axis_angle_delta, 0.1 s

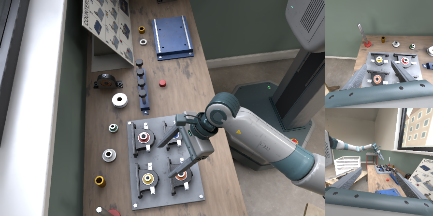R 458 -300 254, 26 96 -7, 96 -26 -10, 128. L 700 409 168, 57 10 -81, 17 -99 0, 90. Camera 727 674 937, -5 -50 -86, -99 17 -4

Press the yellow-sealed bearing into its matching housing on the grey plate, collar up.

right position: 0.0 0.0 0.0
left position: -1.5 -0.3 1.2; rotation: -0.30 0.95 -0.05 0.7
